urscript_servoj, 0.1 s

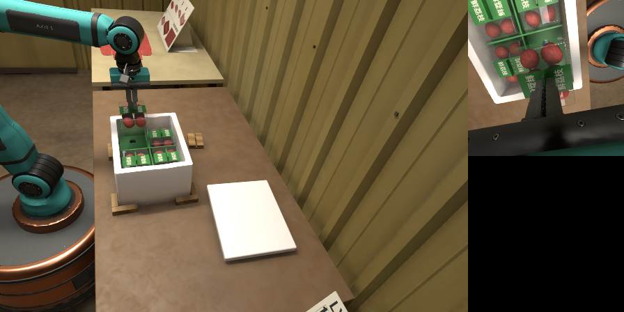R joints 11 -22 114 0 87 -107, 427 -74 248, 1 0 -100, -99 -10 -1, 3. Base. Camera 466 -950 810, 28 71 -65, 96 -23 15
servoj([0.1991, -0.3787, 1.9907, 0.0016, 1.5228, -1.8728])
rq_move(247)
set_base([0.000, 0.000, 0.0000])

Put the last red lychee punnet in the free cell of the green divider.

servoj([0.2292, -0.3873, 2.0800, -0.0065, 1.4440, -1.8993])
rq_move(254)
set_base([0.000, 0.000, -0.0001])
